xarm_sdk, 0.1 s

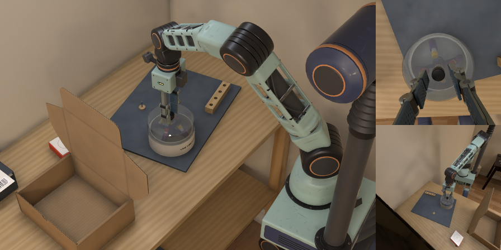R 506 -39 131, 1 -1 -100, 8 -100 1, 40. Base. Camera -252 1063 1418, 38 -60 -71, -85 -53 -1
arm.set_servo_cartesian([505.9, -39.0, 131.2, 179.5, -0.3, 4.8])
arm.set_gripper_position(248)
base.move(0.0, 0.0, 0.0)

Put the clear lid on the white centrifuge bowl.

arm.set_servo_cartesian([505.9, -39.1, 131.4, 179.5, -0.3, 4.8])
arm.set_gripper_position(246)
